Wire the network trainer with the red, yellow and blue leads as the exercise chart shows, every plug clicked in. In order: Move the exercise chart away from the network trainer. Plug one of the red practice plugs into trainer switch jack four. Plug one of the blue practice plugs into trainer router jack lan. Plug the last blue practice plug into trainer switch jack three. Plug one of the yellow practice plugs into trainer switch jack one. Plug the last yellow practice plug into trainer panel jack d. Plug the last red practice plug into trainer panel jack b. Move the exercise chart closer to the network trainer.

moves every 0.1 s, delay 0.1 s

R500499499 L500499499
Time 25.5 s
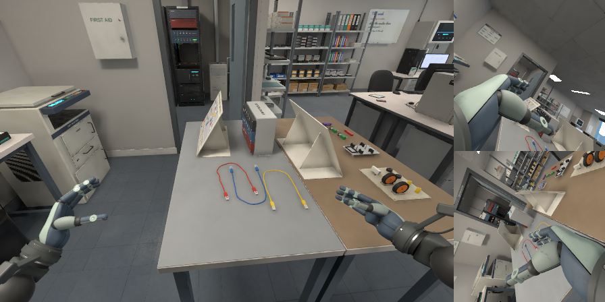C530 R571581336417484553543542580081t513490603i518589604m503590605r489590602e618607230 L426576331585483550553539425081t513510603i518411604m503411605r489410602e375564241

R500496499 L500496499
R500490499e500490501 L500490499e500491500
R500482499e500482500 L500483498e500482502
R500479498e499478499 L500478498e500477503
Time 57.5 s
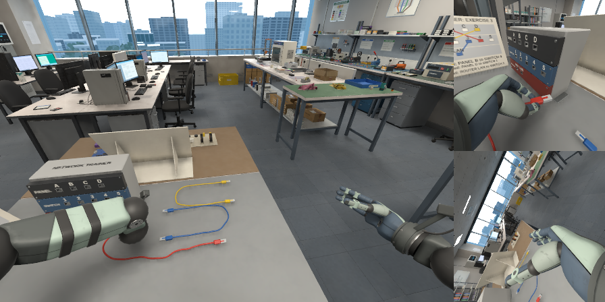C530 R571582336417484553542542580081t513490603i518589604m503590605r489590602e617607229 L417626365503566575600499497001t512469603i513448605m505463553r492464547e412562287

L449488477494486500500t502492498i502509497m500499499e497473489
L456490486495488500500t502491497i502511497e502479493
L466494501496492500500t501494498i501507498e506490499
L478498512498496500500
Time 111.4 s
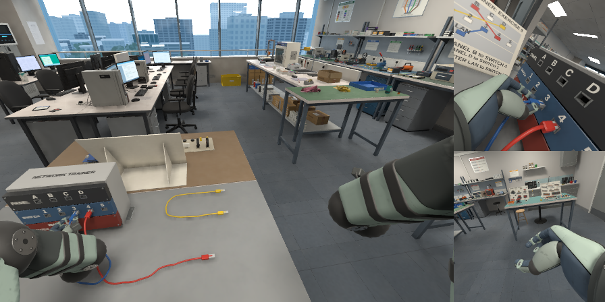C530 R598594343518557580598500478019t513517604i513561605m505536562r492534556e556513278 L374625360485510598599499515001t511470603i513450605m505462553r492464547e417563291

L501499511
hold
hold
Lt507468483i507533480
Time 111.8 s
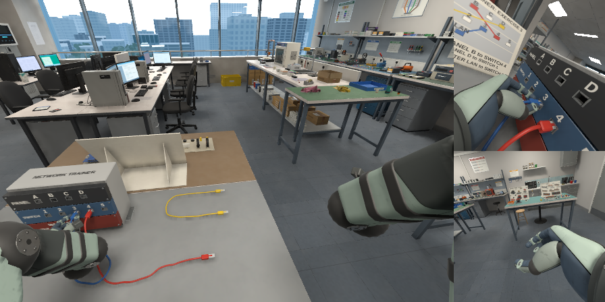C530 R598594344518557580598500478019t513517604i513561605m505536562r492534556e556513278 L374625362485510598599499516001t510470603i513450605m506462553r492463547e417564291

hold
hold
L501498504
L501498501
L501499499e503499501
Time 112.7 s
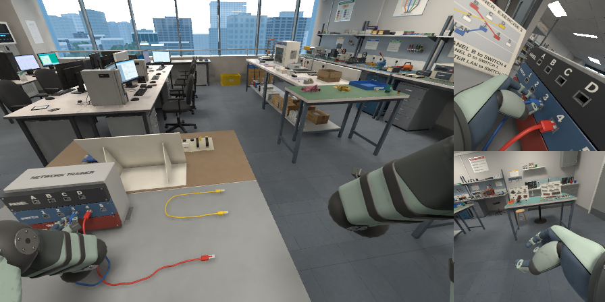C530 R598594343518557580598500478019t513517604i513561605m505536562r492534556e556513276 L374625359485510598599499515001t510470603i513450605m506462553r492463547e418563289

hold
hold
L501499498e484502493
Le470502485
L501499497e465504481
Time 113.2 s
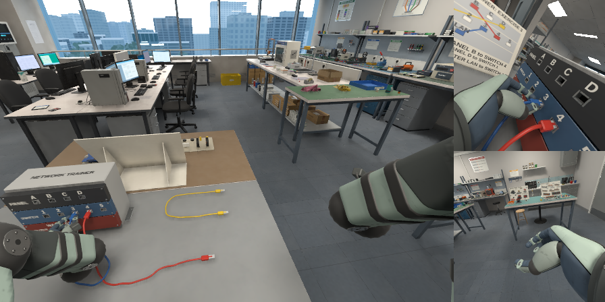C530 R598594343518557580598500478019t513517604i513561605m505536562r492534556e556513276 L374625359485510598599499515001t510470604i513450605m506462553r492463547e415562288

L501499498500501500500e468504480
Le470506480
L502499498e473508480
Le477509482
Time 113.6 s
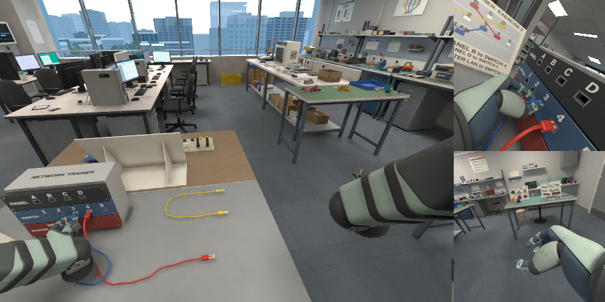C530 R599594343518557580598500478019t513517604i513561605m505536562r492534556e557513276 L374625359485510598599498515001t510470604i513450605m506462553r492463547e402564280

Le481509483
Le483510484
Le485511485
Le487512487
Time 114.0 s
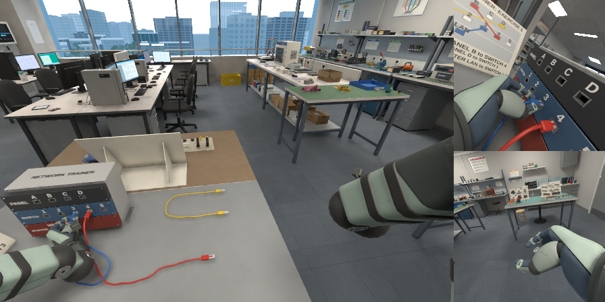C530 R599594343518557580598500478019t513517604i513561605m505536562r492534556e557513276 L374625359485510598599499516001t510470604i513450605m506462553r492463547e392568273

L503499498e490511488
Le491512489
Lt505478490i504523489m500500502r500501502
Lt503498499i500503498m500501506r500503505
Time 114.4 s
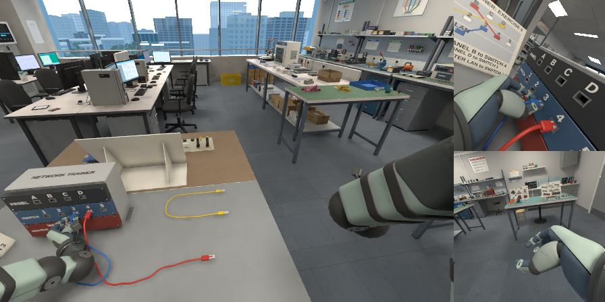C530 R599594343518557580598500478019t513517604i513561605m505536562r492534556e557513276 L374625359484510598599499516001t510470604i513450605m506462553r492463547e387573267

Lt502512501i499490500m500501507r500504507
L502499498t502513501i499488500m500501504r500502507
Lt502513501i499489500m500500502r500500507
Lt501505500i500495500m500500502
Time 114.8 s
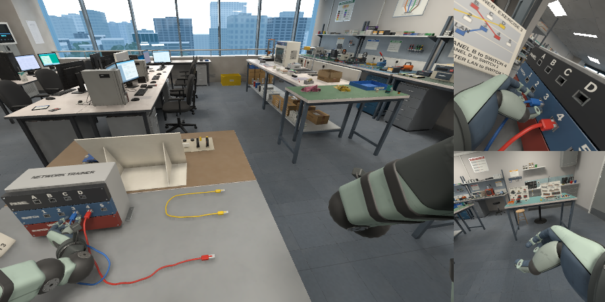C530 R598594343518557580598500478019t513517604i513561605m505536562r492534556e556513276 L375625359485510598599499515016t512480604i513441605m506463559r492467554e386573267

Lt500501500i500499500m500500503r499499504
Li500501500
L500499499
L501498499i500501500r500499501
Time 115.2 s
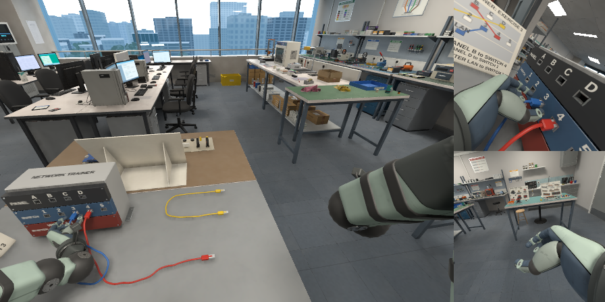C530 R598594343518557580598500478019t513517604i513561605m505536562r492534556e556513277 L375625359485510598599499515020t513483605i513438605m506463562r491466557e386573267

Lm499500500
L500497497r500499500
L501495491
L504490483
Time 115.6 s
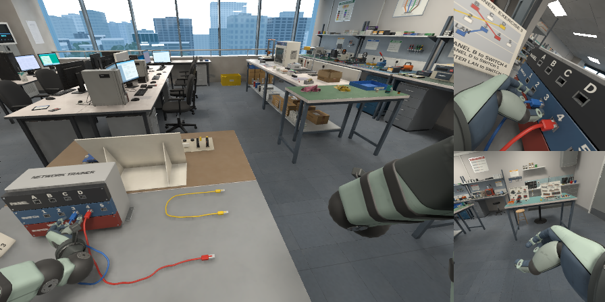C530 R598594343518557580598500478019t513517604i513561605m505536562r492534556e556513276 L375624358485510598599499515019t513483605i513439605m505463562r491466557e386573266

L509483471r500500499
L514479464499502500500
L515483471496508501500r500501499
L514489484492514503500
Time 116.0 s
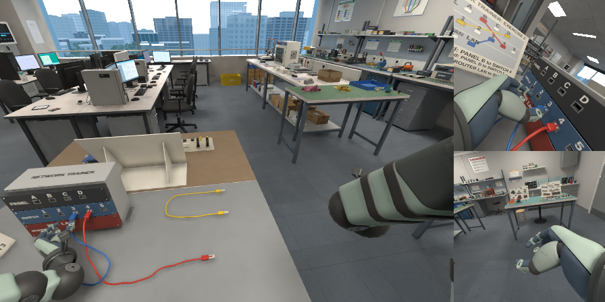C530 R599594343518557580598500478019t513517604i513561605m505536562r492534556e557513276 L379618346487511599599499513019t513483605i513439605m505463562r491465556e383566260

L514493492490516503500
L515495494490516503500
L516495494490516503500
L517493494490516504500
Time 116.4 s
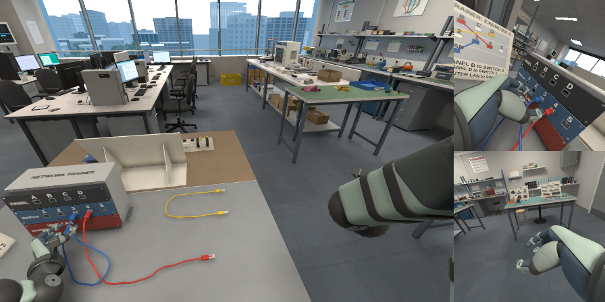C530 R598594343518557580598500478019t513517604i513561605m505536562r492534556e556513277 L385616343509524597599504490019t513483605i513439605m505463562r491466556e390548261

L517494493490515504500
L517494494490516503500
L517495495490516503500
L517495496490516503500e516485500
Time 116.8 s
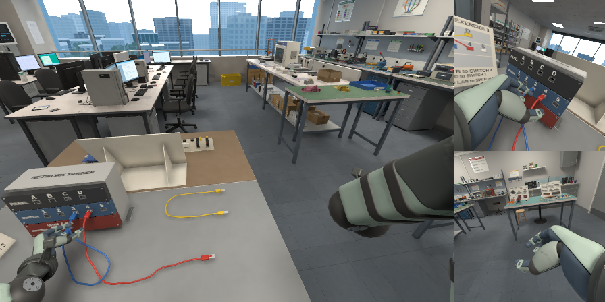C530 R598594343518557580598500478019t513517604i513561605m505536562r492534556e556513276 L393614341529539587594505466019t513483605i513439605m505463562r491466556e402535265

L517495496490516503500
L518494496490516504500
L518494495490516504500
L517495495490516503500
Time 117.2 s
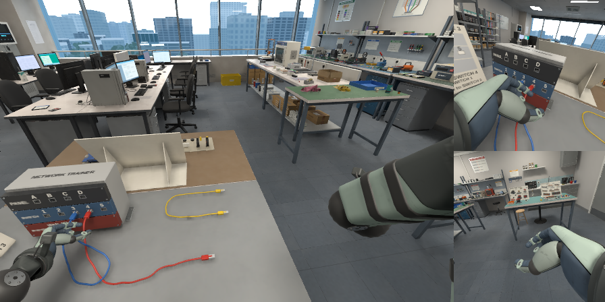C530 R598594343518557580598500478019t513517604i513561605m505536562r492534556e556513276 L401612339545553572584504445019t513483605i513439605m505463562r491466556e408529264

L515496496492513502500
L511496497494510502500
hold
L502499499
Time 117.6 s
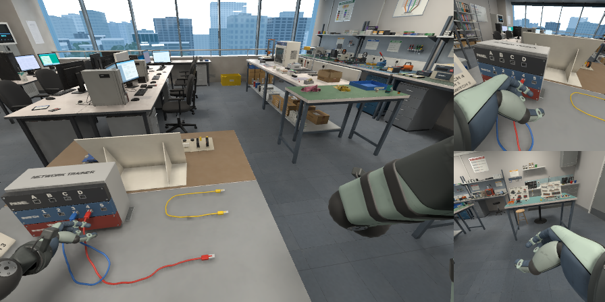C530 R598594343518557580598500478019t513517604i513561605m505536562r492534556e556513276 L407611337554561558573500432019t513483605i513439605m505463562r491466556e411524262

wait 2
L500499499 B500500499
B502502490
B506504475
B511506458
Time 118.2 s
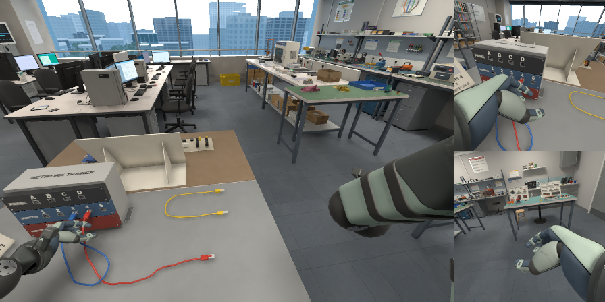C530 R598594343518557580598500478019t513517604i513561605m505536562r492534556e556513277 L407611337554561558573500431019t513483605i513439605m505463562r491466556e411524262

B514508444
B516509435
B518510430
B518510430
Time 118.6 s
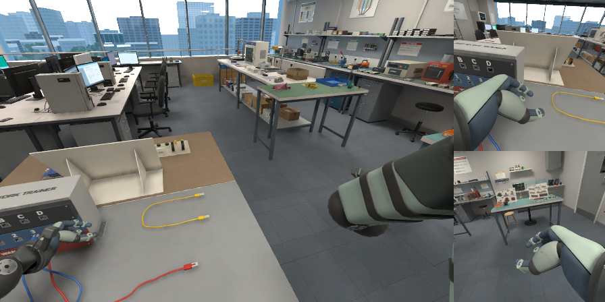C530 R598594343518557580598500478019t513517604i513561605m505536562r492534556e556513277 L407611338554561557573500431019t513483605i513439605m505463562r491466556e412524262

B516509434
B513508443
B510506457
B507504472
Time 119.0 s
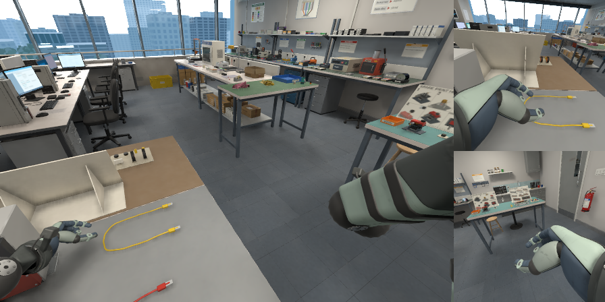C530 R598594343518557580598500478019t513517604i513561605m505536562r492534556e557513276 L407611337554561557573500431019t513483605i513439605m505463562r491466556e412524261

hold
hold
hold
hold
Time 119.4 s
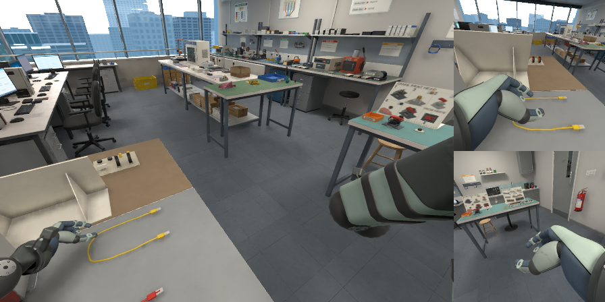C530 R598594343518557580598500478019t513517604i513561605m505536562r492534556e557513276 L407611337554561557573500432019t513483605i513439605m505463562r491466556e411524261

hold
hold
hold
hold
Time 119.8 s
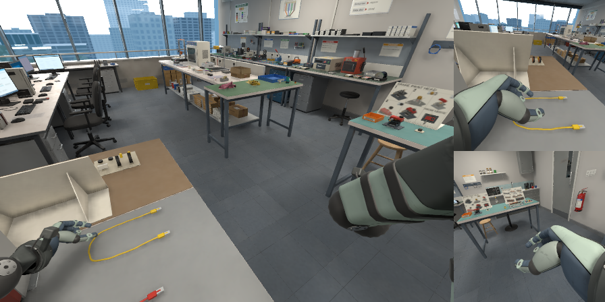C530 R598594343518557580598500478019t513517604i513561605m505536562r492534556e556513276 L407611337554561558573500432019t513483605i513439605m505463562r491466556e411524262

hold
L502505511500502500500
L503511525500504500500
L504518538500506500500
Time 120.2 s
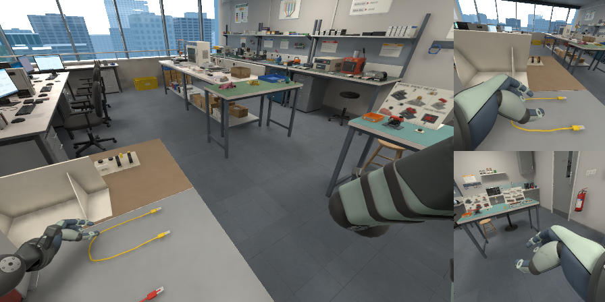C530 R598594343518557580598500478019t513517604i513561605m505536562r492534556e556513277 L407613341555561556572500430019t513483605i513439605m505463562r491466556e411525264

L505520545500508501500
L506521546499508501500
L506521546499508501500
L506521546500508501500
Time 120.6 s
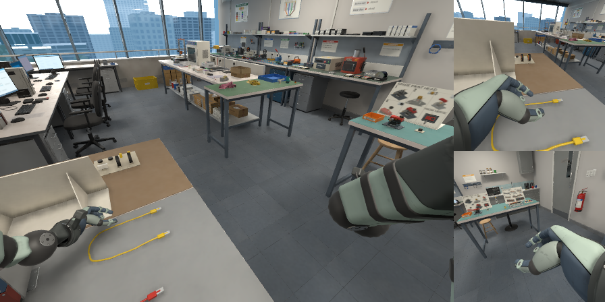C530 R598594343518557580598500478019t513517604i513561605m505536562r492534556e557513276 L410621359561562549563500423019t513483605i513439605m505463562r491466556e411537274

L506521545500508501500
L506523542500507500500
L507525538500506500500
L508527526500504501500
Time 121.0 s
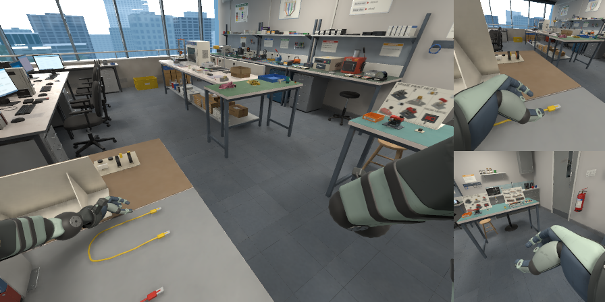C530 R598594343518557580598500478019t513517604i513561605m505536562r492534556e556513276 L412631377566563542554499416019t513483605i513439605m505463562r491466556e411556285

L509527515
L507522506501500500500
L506517503
L503509500
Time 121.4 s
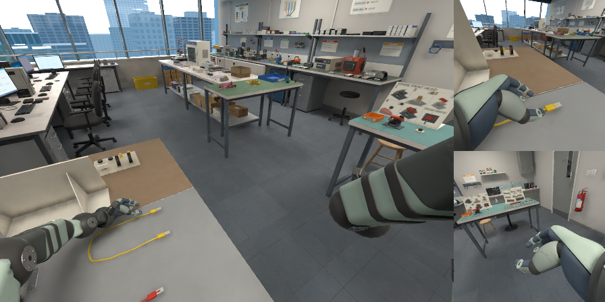C530 R598594343518557580598500478019t513517604i513561605m505536562r492534556e556513276 L415641383567563540552500414019t513483605i513439605m505463562r491466556e413571289

L502503499
hold
hold
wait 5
L508502503500501500500
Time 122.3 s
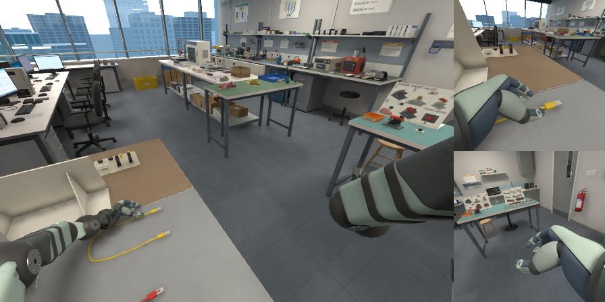C530 R598594343518557580598500478019t513517604i513561605m505536562r492534556e556513276 L416643384566563540552500415019t513483605i513439605m505463562r491466556e413574289

L515506508t500498500i500501500
L520510512500502500500t500496500i500503500r500500499
L518512512500502501500t501488498i501511498m500500498r500500498
L513513507t500499500i500502500m501500500r501500500
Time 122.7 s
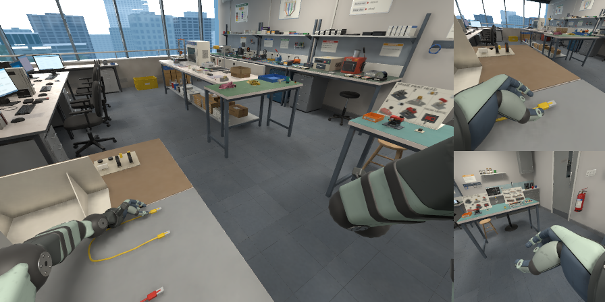C530 R598594343518557580598500478019t513517604i513561605m505536562r492534556e556513276 L421646387567563539551500414017t513481605i513440605m505463562r491466556e416579290

L505512501m500500501
L500508498r500500501
L500505498
hold
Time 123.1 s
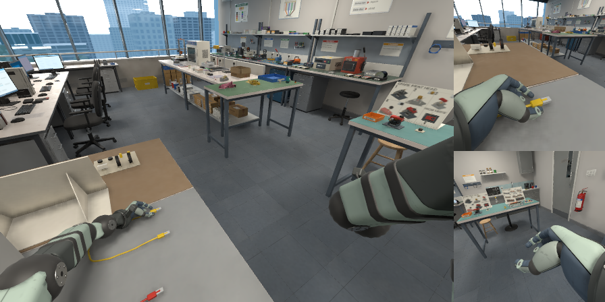C530 R598594343518557580598500478019t513517604i513561605m505536562r492534556e556513276 L424651389567563538550500413014t513479604i513442605m505463562r492466556e418586290

hold
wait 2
Lt500498500i500501500
Lt500495500i500504500
hold
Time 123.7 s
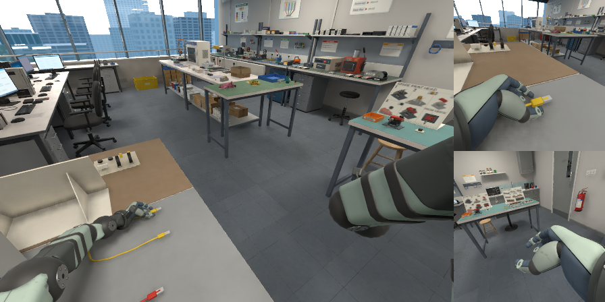C530 R598594343518557580598500478019t513517604i513561605m505536562r492534556e556513276 L424652389567563538550500413014t513479605i513442605m505463563r491466556e418587290

Lt500496499i500503499
Lt500491498i501508498m500500498r500500498
Li501508498m500500497
Lt500492498i501508498r500500497
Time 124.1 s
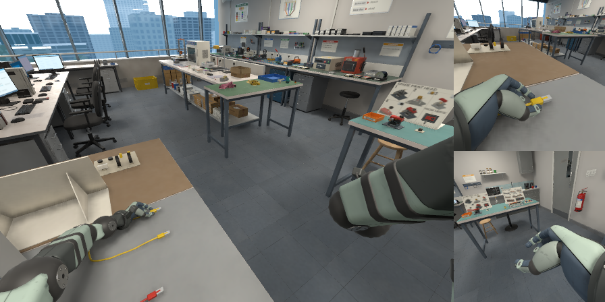C530 R598594343518557580598500478019t513517604i513561605m505536562r492534556e556513276 L424652389567563538550500413004t513472604i514448604m505463561r491466555e418587290

Lt500495499i500505499m500500497
Lr500500498
Lt500494499m500500497r500500498
L501498498t500493498i501506498r500500498
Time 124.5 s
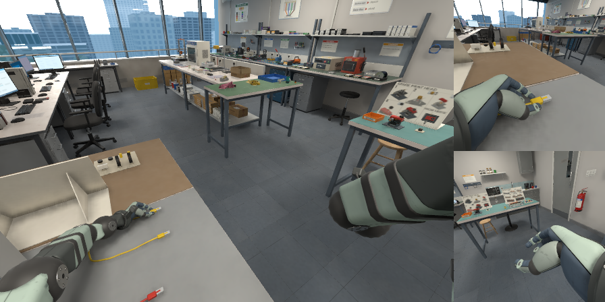C530 R598594343518557580598500478019t513517604i513561605m505536562r492534556e556513276 L424652389567563538550500413003t513472604i513449604m505463558r491466552e418587290

L500494498i501507498m500500497r500500498
L500488498t500492498i501508498r500500498
L497483495500498500500m500500498r500499498
L492482491500494500500t501491497m500500498r500499498
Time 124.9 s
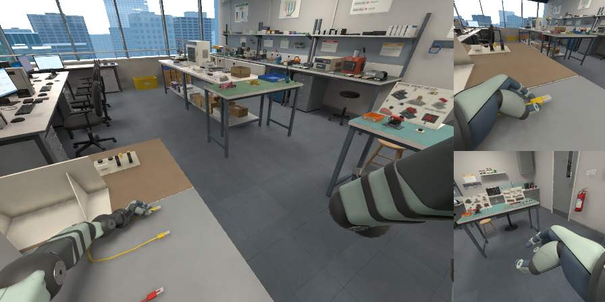C530 R598594343518557580598500478019t513517604i513561605m505536562r492534556e556513276 L424649389567563539550500413003t513471604i513449605m505463555r491466549e418585290

L485485485500488500500t501490497i502510497m500499498
L479487479500484500500r500499499
L477489477500482500500r500499499e500465496
L477489477500482500500t501490497i501511497
